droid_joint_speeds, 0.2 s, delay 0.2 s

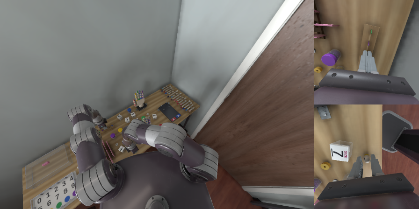R joints -57 58 47 59 0 17 -66, 270 139 31, -1 -1 -100, -83 -55 1, 26. L joints 25 88 -7 69 -1 29 -92, 502 397 46, 0 1 -100, 92 39 0, 1. Torso joints 850. Base. Camera 17 -8 939, 60 -9 -79, -15 -99 0

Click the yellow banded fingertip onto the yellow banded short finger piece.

[0.01, 0.03, -0.01, -0.03, 0.00, 0.00, -0.01, 0.72, 0.00, 0.00, 0.00, 0.00, 0.00, 0.00, 0.00, 1.00, 0.000, 0.000, 0.000, 0.00]
